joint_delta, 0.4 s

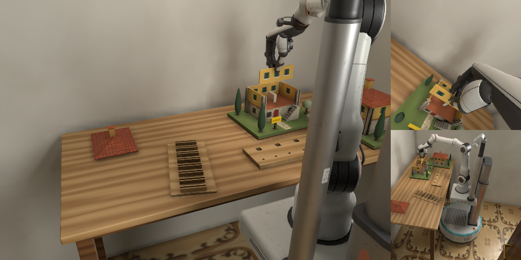R joints 27 0 97 9 57 -56, 610 -179 249, 5 -2 -100, 100 6 5, 0, tips 21 55 176, 34 76 178, 9 77 177, -14 60 79, -31 60 72. Torso joints 374. Base. Camera -460 531 621, 84 -29 -46, -34 -94 -3

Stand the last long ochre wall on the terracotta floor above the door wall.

R536512536554467429501t502514496i499493498m499494497r500500500l501499500 B500500500
